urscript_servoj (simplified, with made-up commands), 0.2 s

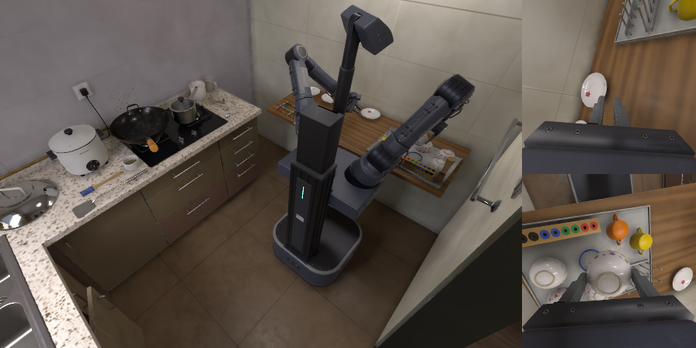R joints 3 18 -6 104 -3 56 1, 430 -241 887, 2 27 -96, 14 95 27, 80. L joints 38 36 43 122 48 -12 22, 511 136 837, 61 -41 -68, -78 -14 -61, 16. Torso joints 422. Base. Camera -914 -439 1782, 49 50 -72, 69 -73 -3
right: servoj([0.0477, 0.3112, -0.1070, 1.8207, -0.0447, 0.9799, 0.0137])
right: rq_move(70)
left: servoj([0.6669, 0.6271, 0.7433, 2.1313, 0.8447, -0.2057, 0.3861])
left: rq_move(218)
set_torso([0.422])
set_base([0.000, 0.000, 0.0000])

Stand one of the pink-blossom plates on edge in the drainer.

right: servoj([-0.0211, 0.3662, -0.1643, 1.8543, -0.2108, 0.8960, 0.1470])
right: rq_move(83)
left: servoj([0.5075, 0.6405, 0.6262, 2.1044, 0.8705, -0.3182, 0.3162])
